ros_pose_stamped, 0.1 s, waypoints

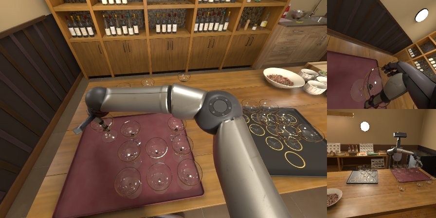R 402 300 1093, 0 0 -100, 55 84 0, 81, tips 9 -7 104, 18 87 103, 3 88 103, -12 87 101. Base. Camera 131 10 1498, 68 9 -72, 13 -99 0
pose: {position: {x: 0.4020, y: 0.3005, z: 1.0925}, orientation: {x: -0.285, y: -0.959, z: 0.002, w: 0.001}}
gripper: {position: 0.0806}
thumb: {thumb_x: 0.0094, thumb_y: -0.0066, thumb_z: 0.1039}
index: {index_x: 0.0182, index_y: 0.0871, index_z: 0.1034}
middle: {middle_x: 0.0031, middle_y: 0.0885, middle_z: 0.1031}
ring: {ring_x: -0.0117, ring_y: 0.0874, ring_z: 0.1015}
base: {forward: 0.0000, left: 0.0000, turn_left: 0.000}

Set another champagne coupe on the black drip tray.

pose: {position: {x: 0.4115, y: 0.2945, z: 1.1432}, orientation: {x: -0.359, y: -0.933, z: 0.000, w: -0.003}}
gripper: {position: 0.0668}
thumb: {thumb_x: 0.0088, thumb_y: 0.0046, thumb_z: 0.1058}
index: {index_x: 0.0176, index_y: 0.0832, index_z: 0.1043}
middle: {middle_x: 0.0034, middle_y: 0.0843, middle_z: 0.1028}
ring: {ring_x: -0.0109, ring_y: 0.0829, ring_z: 0.1024}
base: {forward: -0.0001, left: 0.0001, turn_left: 0.000}
